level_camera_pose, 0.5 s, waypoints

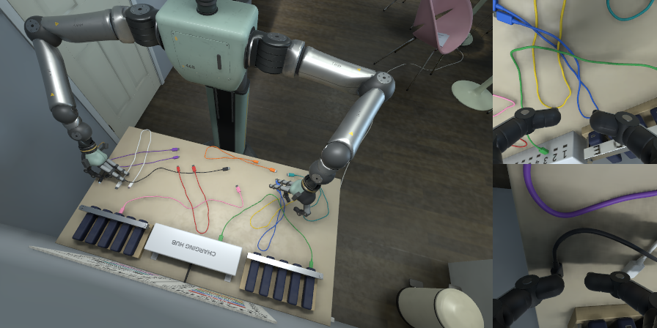R -593 948 411, 5 90 -43, 100 -8 -4, 17, tips 0 -19 129, 23 98 133, 0 16 131, -23 102 129. L 209 828 258, -20 97 -15, 58 -1 -81, 25, tips 0 23 129, 23 -103 129, 0 -20 131, -23 -103 129. Base. Camera 966, 4 89 46, 100 -5 0
R352737353505590457600492496017t500500500i500500500m500500500r500500500 L552707314480597485558499419025t500500500i500500500m500500500r500500500 B500500500

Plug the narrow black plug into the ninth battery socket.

R349739353505590457600492496000t500510495i500498502m500483491r500493506 L552707314480597485558500419025
